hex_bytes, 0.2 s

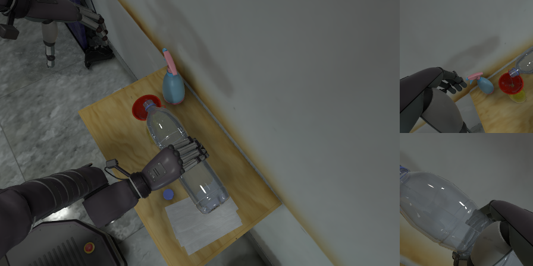R -5 675 271, 63 62 48, 52 -79 33, 27, tips 18 21 137, 20 66 138, 4 61 138, -13 68 136, -28 87 120. L -277 504 457, 0 100 0, -82 0 -57, 114, tips 15 24 137, 21 -109 141, 4 -109 140, -13 -110 136, -28 -111 118. Camera 870, 3 90 44, 100 -3 0

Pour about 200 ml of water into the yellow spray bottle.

7F380C7FE800800800E3E800800800800800800800800800800800800800800800800800800800800800000800800800800800800800800800800800800800800800
